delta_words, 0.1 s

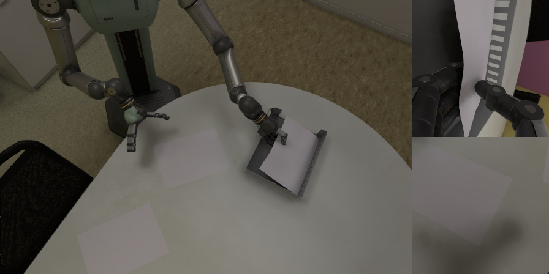R -154 1068 489, 56 62 -56, -64 -11 -76, 126, tips 0 -102 125, 23 102 129, 0 102 129, -23 103 129. L 402 1095 485, 72 53 -45, 46 -85 -27, 0, tips 0 3 141, 23 -12 147, 0 -12 148, -23 -11 147. Camera 1934, 6 91 42, 100 -6 0

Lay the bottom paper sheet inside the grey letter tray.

R right 0t500499500i500500500m500500500r500500500 L right 0 open 7t500516504i500500499m500504499r500500499
